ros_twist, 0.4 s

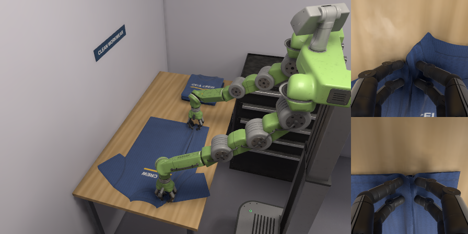R 603 -293 15, 1 0 -100, -100 0 -1, 18, tips 18 -18 145, 18 16 145, -18 16 145, -18 -17 145. L 600 302 15, 1 0 -100, 100 0 1, 21, tips 18 18 146, 18 -18 146, -18 -17 145, -18 17 146. Base. Camera 200 1158 1344, 27 -72 -63, -95 -32 -4

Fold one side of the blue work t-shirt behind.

right_twist: {linear: {x: 0.000, y: 0.000, z: 0.001}, angular: {x: 0.00, y: 0.00, z: 0.00}}
right_gripper: {position: 0.045}
right_thumb: {thumb_x: 0.000, thumb_y: -0.012, thumb_z: 0.002}
right_index: {index_x: 0.000, index_y: 0.016, index_z: 0.002}
right_middle: {middle_x: 0.000, middle_y: 0.019, middle_z: 0.002}
right_ring: {ring_x: 0.000, ring_y: -0.015, ring_z: 0.002}
left_twist: {linear: {x: 0.002, y: 0.000, z: 0.004}, angular: {x: 0.00, y: 0.00, z: 0.00}}
left_gripper: {position: 0.043}
left_thumb: {thumb_x: 0.000, thumb_y: 0.012, thumb_z: 0.000}
left_index: {index_x: 0.000, index_y: -0.014, index_z: 0.000}
left_middle: {middle_x: 0.000, middle_y: -0.015, middle_z: 0.002}
left_ring: {ring_x: 0.000, ring_y: 0.013, ring_z: 0.000}
cmd_vel: {linear: {x: 0.000, y: 0.000}, angular: {z: 0.000}}
